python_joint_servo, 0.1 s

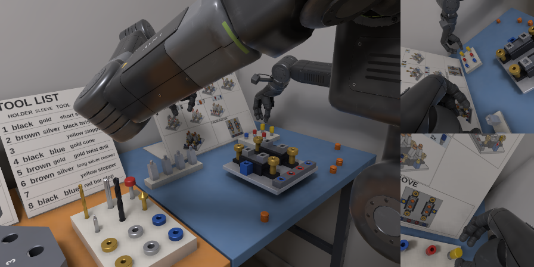R joints 46 19 -36 60 20 -61 30, 645 -232 77, -1 0 -100, 99 -13 -1, 25, tips 15 27 124, 24 66 125, 6 67 125, -10 40 66, -22 39 59. L joints 54 29 -41 77 78 -81 -45, 536 144 202, 0 0 -100, -26 96 0, 21, tips 15 -22 124, 15 -72 125, 6 -43 74, -10 -40 66, -21 -39 59. Torso joints 396. Base. Camera -187 456 425, 84 -42 -36, -46 -88 -4
right.servo_j([0.803, 0.331, -0.626, 1.050, 0.344, -1.064, 0.531])
right.gripper.move(0.025)
right.move_thumb(0.015, 0.027, 0.124)
right.move_index(0.024, 0.066, 0.125)
right.move_middle(0.006, 0.067, 0.125)
right.move_ring(-0.010, 0.040, 0.066)
right.move_little(-0.022, 0.039, 0.059)
left.servo_j([0.945, 0.514, -0.713, 1.351, 1.363, -1.416, -0.777])
left.gripper.move(0.021)
left.move_thumb(0.015, -0.022, 0.124)
left.move_index(0.015, -0.072, 0.125)
left.move_middle(0.006, -0.043, 0.074)
left.move_ring(-0.010, -0.040, 0.066)
left.move_little(-0.021, -0.039, 0.059)
torso.move(0.396)
base.move(0.000, 0.000, 0.000)

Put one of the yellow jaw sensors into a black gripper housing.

right.servo_j([0.797, 0.328, -0.628, 1.036, 0.339, -1.044, 0.529])
right.move_thumb(0.015, 0.026, 0.125)
right.move_index(0.024, 0.067, 0.125)
right.move_ring(-0.010, 0.040, 0.067)
right.move_little(-0.021, 0.039, 0.059)
left.servo_j([0.944, 0.514, -0.714, 1.352, 1.363, -1.416, -0.776])
left.move_thumb(0.016, -0.022, 0.124)
left.move_middle(0.006, -0.043, 0.075)
left.move_little(-0.021, -0.039, 0.060)
